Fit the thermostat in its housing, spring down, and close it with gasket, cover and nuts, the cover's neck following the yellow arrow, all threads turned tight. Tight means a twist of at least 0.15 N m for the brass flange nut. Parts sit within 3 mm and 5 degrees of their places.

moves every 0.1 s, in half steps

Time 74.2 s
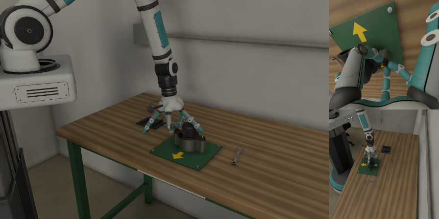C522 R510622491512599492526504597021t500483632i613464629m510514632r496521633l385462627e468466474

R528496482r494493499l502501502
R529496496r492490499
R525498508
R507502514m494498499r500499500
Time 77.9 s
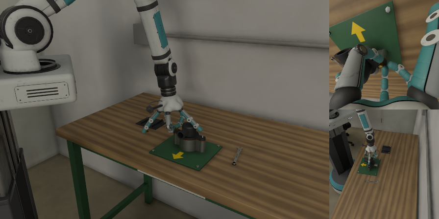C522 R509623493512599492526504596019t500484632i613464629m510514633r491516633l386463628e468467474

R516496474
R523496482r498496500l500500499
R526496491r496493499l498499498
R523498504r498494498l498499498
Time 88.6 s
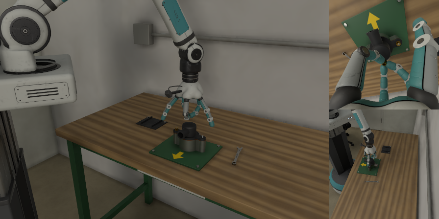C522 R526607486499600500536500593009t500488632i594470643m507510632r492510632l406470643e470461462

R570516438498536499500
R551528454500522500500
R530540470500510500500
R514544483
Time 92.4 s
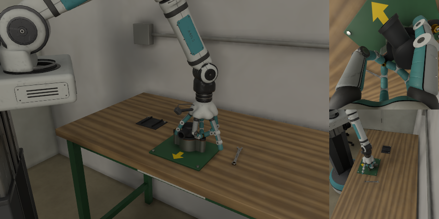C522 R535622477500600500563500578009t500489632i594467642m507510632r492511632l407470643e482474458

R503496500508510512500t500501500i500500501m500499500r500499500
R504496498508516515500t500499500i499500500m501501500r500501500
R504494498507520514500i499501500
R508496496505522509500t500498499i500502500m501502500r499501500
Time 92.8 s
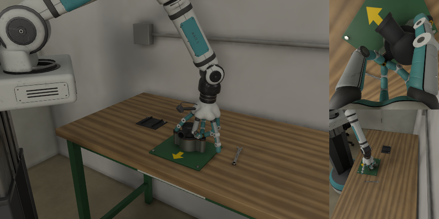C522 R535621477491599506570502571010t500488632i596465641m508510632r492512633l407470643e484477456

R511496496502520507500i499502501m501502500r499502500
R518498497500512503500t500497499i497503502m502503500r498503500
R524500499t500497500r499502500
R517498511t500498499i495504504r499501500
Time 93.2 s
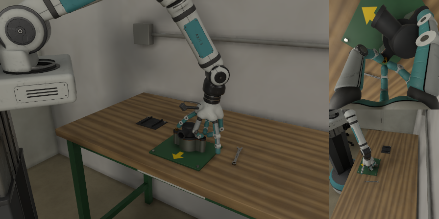C522 R537621477488599508576504565017t500483632i602463636m509513632r491514633l407470643e485479455

R503496521i490507507
R489496522i488508508
R477496518t500505497i489507507
R473494504t500507497i493504505
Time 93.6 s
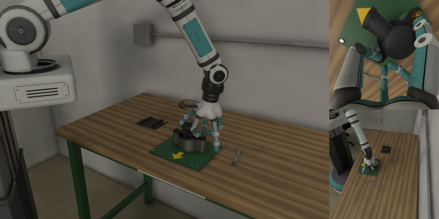C522 R536621480488599508576504564019t500481632i592469643m510514632r490514633l407470643e484478457

R472494487t500504498i501499500l499500499
R481496473t500500501i513495493l490497494
R491500467i513495492
R504504467l492497494
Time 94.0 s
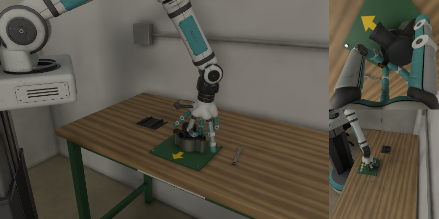C522 R532620478489599508576503564019t500484631i598467641m510514632r492518633l401468640e483475455

R514506470i504499497r498495499
R524506478t500499500i504499497r494492499
R528504492i503499498r496494499
R528502507i501499499m494498499l499500500
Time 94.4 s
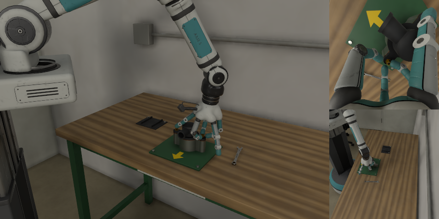C522 R536621474488599508576504565021t500483632i607463634m515515634r491514632l397466636e485477453

R523502519i500501500m493498498r499500500
R511498527i499503501m497499499
R497498529i497504503m500500499
R482496524t500502499i496504503m501500500
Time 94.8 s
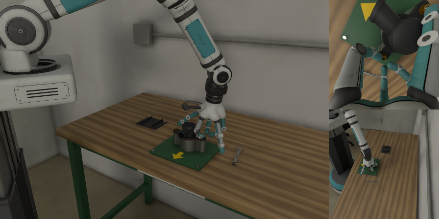C522 R538621478488599508576504565021t500479634i608463633m509514632r490514632l396466636e485479455

R472496521t500505498i495503503
R472496505t500506497i497501502
R472496487i500499500l499500499
R481498473t500500501i503499498l495498496
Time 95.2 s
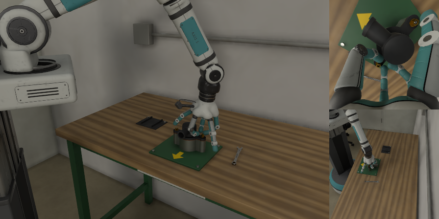C522 R533621480489599508576504564017t500484631i604466635m510514632r490514632l396466637e483476457

R493500468t500499501i505499497l494498495
R504502467i505499497
R514504470t500499500i504499497r498495499
R524504478r494492499
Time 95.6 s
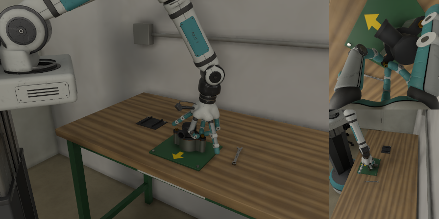C522 R534621475489599508576504565021t500483632i611464631m512514633r493519633l390465632e484476454

R528504492r495493499
R528504507m495498498r498498500
R523502519m493498497
R511498527i498504503m497499499
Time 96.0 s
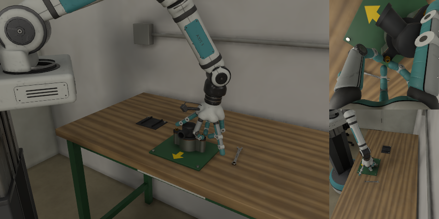C522 R538622476488599508576504565019t500483632i612460629m511514632r489513632l390464632e485479454

R497498529i498505503m499500500
R482498524i498504502
R473496519t500504498i498503502
R472496505t500505498i502499498
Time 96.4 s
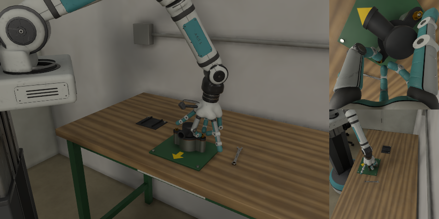C522 R536621480488599508576504564019t500481633i606467635m510514632r490514632l390464632e484478457

R473496488i505497495l499500499
R481498473t500501500l498499498
R491500467t500499500i505498495
R504504467t500499501i505498495
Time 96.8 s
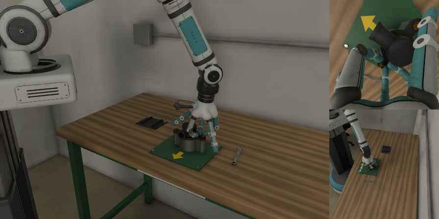C522 R532621478489599508576503564019t500484632i607465634m510514632r492518633l389464631e483475455

R514504470
R522504480r493491499
R526506491r496493499
R526504506i499500500r499498500
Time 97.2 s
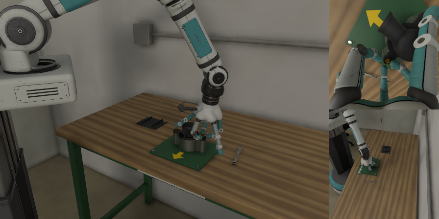C522 R535621474488599508576504565022t500482633i608464633m516515634r490514633l388464630e485477453

R523502519i498502502m494499498r500501500
R514498527i499504502
R501498530i499504501m499500500
R485498524i500505501
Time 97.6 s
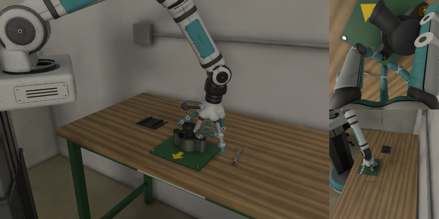C522 R538621478488599508576504565021t500479634i610463632m510514632r489514632l388464630e485479455

R475498518t500504498i500504500m501500500
R471498504t500505497i506500495
R471496488i506497494
R479498475
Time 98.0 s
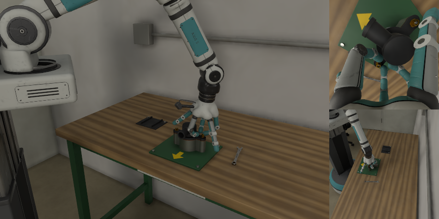C522 R533621480488599508576504564019t500483632i608466634m510514632r489514632l388464630e483476457

R493498468t500499500l499500499
R507502467t500499501i502499498
R516506469r497494499
R524506478r493491499
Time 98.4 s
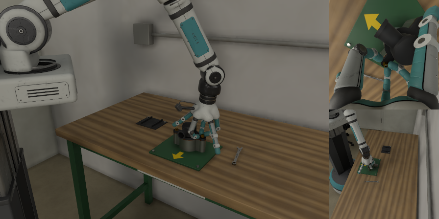C522 R533621476489599508576503565022t500482632i609465633m511514632r496521633l388464629e484476454

R525504492i504499496m498499500r495493500
R511500509i502499498m495498499r499498500
R495498519i502500498m494498499r500501500
R492498516i503501498m495499498
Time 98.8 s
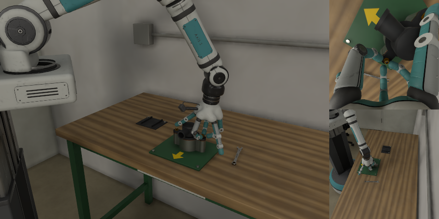C522 R536622475488599508576504565020t500482633i610463631m512514633r489513632l387464629e484478454

Ri505499495m498500499r501501500
R498498499i504499496m500501500
hold
Ri503499497
hold
R501498498
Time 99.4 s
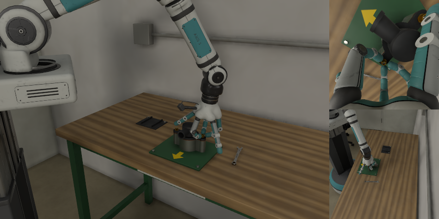C522 R535622477489599508576504564019t500482633i612464630m510514632r490514632l387464629e484477455

R515500497
R525502498i502499498
R514500509
R499496520i499500501
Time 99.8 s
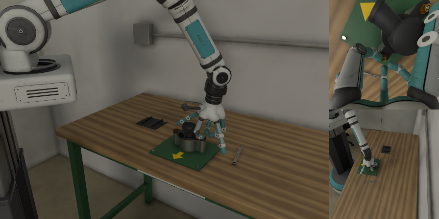C522 R539622478488599508576504564021t500479635i614463628m510514632r490514632l387464629e485480455

R482494524t500503498i499501501
R472494521t500506496
R471496504t500507496
R472496487t500504498i502499498
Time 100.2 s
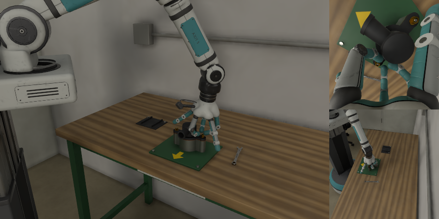C522 R534621481489599508576504564018t500483632i611464631m510514632r490514632l387464629e483477457

R481498473t500500501
R493498468t500498501
R504502467i501500499
R513506469
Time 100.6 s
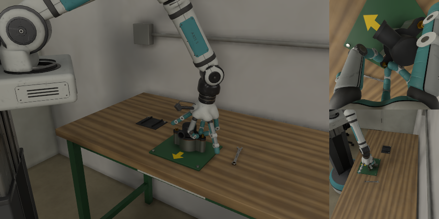C522 R533621476489599508576503565022t500483632i612464630m510514632r496521633l387464629e483475455

R522506480r492491499
R526504493i501499498r494493499
R526504506i502499498r499498500
R519502518m495498498r501501500
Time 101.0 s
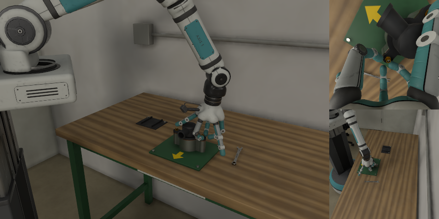C522 R538622475488599508576504565019t500482632i614461627m511515633r489513632l387464629e485479454

R511498527i499503502m498499499
R494496529i499503501m500499500
R480496525500502500500m501500500
R468498523t500504498i499502501
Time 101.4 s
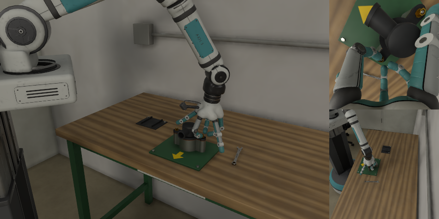C522 R537622479488599508576504564021t500479634i611464631m510514632r490514632l387464629e485479456

R470498508t500505498i502499498
R472496490i502499498
R481498473t500501500
R491500467i504498496
